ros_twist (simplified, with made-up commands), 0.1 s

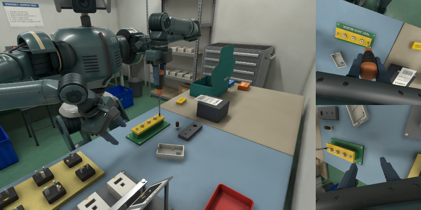R 370 -140 89, 3 50 -87, 36 -82 -45, 56. L 349 94 204, 0 -1 -100, -8 100 -1, 29. Base. Camera 775 -405 413, -59 68 -43, 76 65 -1

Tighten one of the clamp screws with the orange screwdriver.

right_twist: {linear: {x: 0.000, y: 0.000, z: 0.000}, angular: {x: 0.00, y: 0.00, z: 0.00}}
right_gripper: {position: 0.056}
left_twist: {linear: {x: 0.002, y: 0.002, z: 0.004}, angular: {x: 0.00, y: -0.01, z: -1.83}}
left_gripper: {position: 0.000}
cmd_vel: {linear: {x: 0.000, y: 0.000}, angular: {z: 0.00}}
